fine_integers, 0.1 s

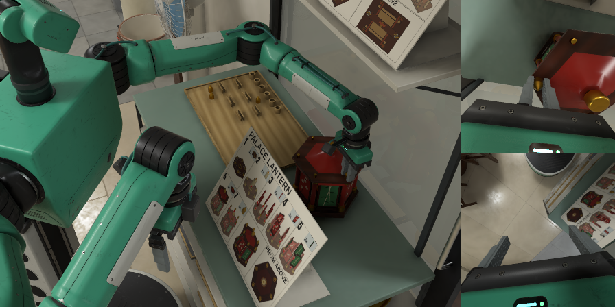R 455 -208 1308, 0 0 -100, 0 100 0, 110. L 716 321 1018, 0 0 -100, -65 76 0, 16. Base. Camera 733 -708 2064, -23 68 -70, 95 31 -2
45549,-20840,130784,1,-31396,7,11000,71650,32102,101848,-10786,29469,-32,1645,0,0,0

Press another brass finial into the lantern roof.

45541,-20834,130786,4,-31408,-3,11000,71618,32080,101293,-10790,29470,-52,0,11,-9,1
